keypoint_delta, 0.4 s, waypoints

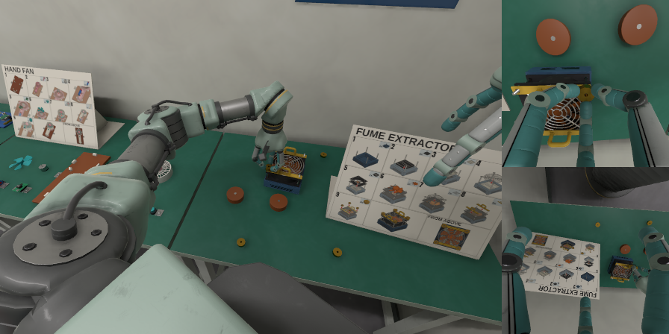R 305 213 217, 0 100 0, -79 0 62, 142, tips 0 -82 147, 71 41 147, -71 41 147. L 59 539 525, 0 100 0, -98 0 -19, 19, tips 0 18 147, 14 -9 147, -16 -8 147. Base. Head 38 46. Camera 646, 0 72 69, 100 0 0

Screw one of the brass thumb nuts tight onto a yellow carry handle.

R500500500500500501500500501 L500502501523500524475500473t500494497i493505495m508503496 B500500500
